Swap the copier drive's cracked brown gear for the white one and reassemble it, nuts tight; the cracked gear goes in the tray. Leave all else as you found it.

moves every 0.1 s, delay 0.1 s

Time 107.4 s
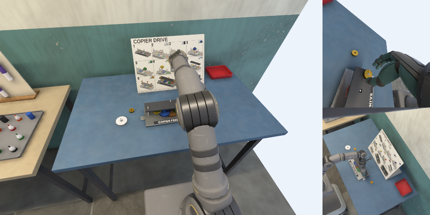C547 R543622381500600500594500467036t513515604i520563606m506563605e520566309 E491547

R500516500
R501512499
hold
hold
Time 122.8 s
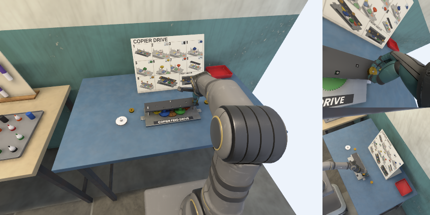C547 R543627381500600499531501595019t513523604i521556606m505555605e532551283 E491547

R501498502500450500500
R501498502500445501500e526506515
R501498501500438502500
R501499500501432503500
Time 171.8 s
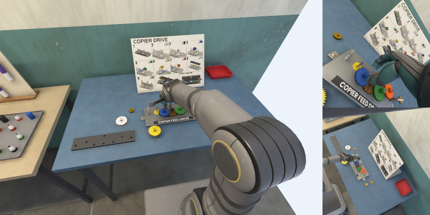C547 R503625371501600505483495598033t512516604i520562605m506562605e531550274 E491547

hold
R501508500t500506500i500496500m500495500
R500517500
R500522500i500496500m500495500
R500521501t500505500i500496500m500495500
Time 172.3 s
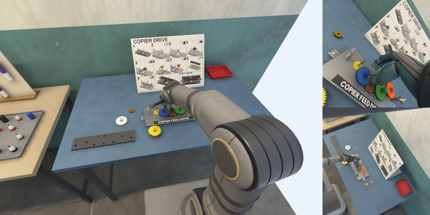C547 R503628371502600505483495598025t513521605i520558605m506558605e531550275 E491547

R501515500t500504500i500496500m500495500
R501509501t500504500i500496500m500495500
Rt500504500i500496500m500495500
Rt500504500i500496500m500495500
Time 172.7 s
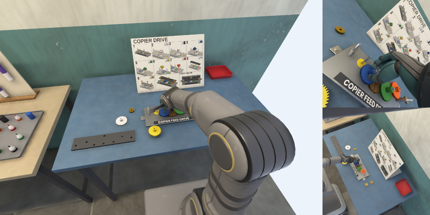C547 R503633371501600505483495598016t513525605i520554605m506553605e531550278 E491547

Rt500504500i500496500m500495500
Rt500500499i500496500m500499500
Rt500502499i499500500m500498499
R500499500t500507498i499499499m499497498
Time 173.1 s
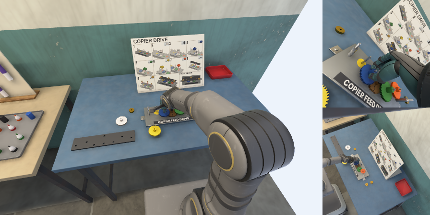C547 R503633371501600505483495598011t513527605i520550605m506550606e531550278 E491547

R500491500t501511497i499498499m499495498
R500481500t501512497i500496499m499494498
R501471500
R501466500t500509497m500494497
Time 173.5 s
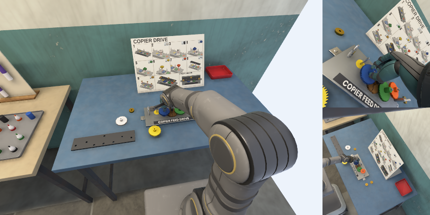C547 R503630371501600505483495598007t513530604i520550605m505549606e531550277 E491547

R501465499
R502466495i499496498
R506475479
R509485461499502500500
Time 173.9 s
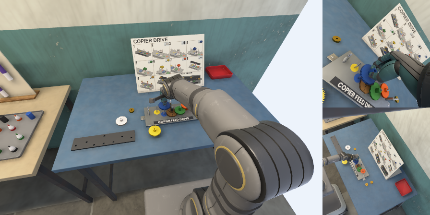C547 R503619370501600505483495598007t514530604i520549605m505548605e532549272 E491547

R512499447499513500500
R513510443499526500500
R513525451500537500500
R511537463500540499500
